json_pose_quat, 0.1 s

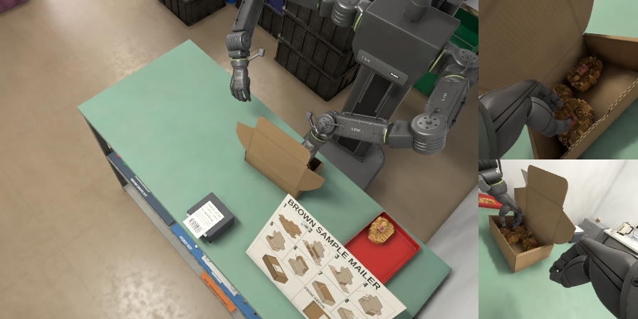R 468 -328 953, -3 36 -93, 91 40 13, 0, tips 13 35 104, 18 42 105, 3 41 104, -11 42 102, -23 44 92. L 518 -48 876, -10 1 -99, -98 18 10, 25, tips 13 -21 105, 18 -58 105, 3 -58 106, -10 -59 102, -23 -60 91. Base. Camera 1203 162 2084, -40 -27 -88, -63 78 4
{"right": {"position": [0.468, -0.328, 0.953], "rotation": [0.114, -0.526, -0.830, -0.148], "gripper": 0.000, "thumb": [0.013, 0.035, 0.104], "index": [0.018, 0.042, 0.105], "middle": [0.003, 0.041, 0.104], "ring": [-0.011, 0.042, 0.102], "little": [-0.023, 0.044, 0.092]}, "left": {"position": [0.518, -0.048, 0.876], "rotation": [0.034, 0.639, -0.767, -0.037], "gripper": 0.025, "thumb": [0.013, -0.021, 0.105], "index": [0.018, -0.058, 0.105], "middle": [0.003, -0.058, 0.106], "ring": [-0.010, -0.059, 0.102], "little": [-0.023, -0.060, 0.091]}, "base": [0.000, 0.000, 0.000]}

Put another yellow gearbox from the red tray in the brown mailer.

{"right": {"thumb": [0.013, 0.038, 0.103], "index": [0.018, 0.040, 0.105], "middle": [0.003, 0.041, 0.105], "ring": [-0.011, 0.043, 0.102]}, "left": {"position": [0.520, -0.065, 0.878], "rotation": [0.035, 0.649, -0.759, -0.038], "gripper": 0.015, "thumb": [0.013, -0.027, 0.105], "index": [0.018, -0.053, 0.105], "middle": [0.003, -0.052, 0.105], "ring": [-0.010, -0.054, 0.102], "little": [-0.023, -0.055, 0.091]}}
